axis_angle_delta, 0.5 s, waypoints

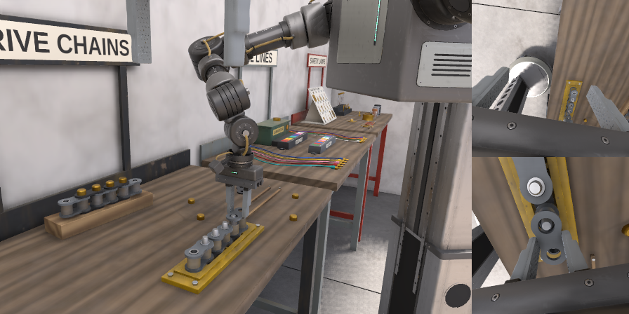R 360 -98 76, 0 0 -100, 82 -57 0, 32. L 481 380 448, -1 0 -100, 77 -64 0, 110. Base. Camera 470 760 440, -11 -96 -25, -99 11 3

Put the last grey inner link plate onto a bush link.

right position: 0.0 0.0 -0.7; gripper: 0.0
left position: 0.0 0.0 0.0
base: 0.0 0.0 0.0
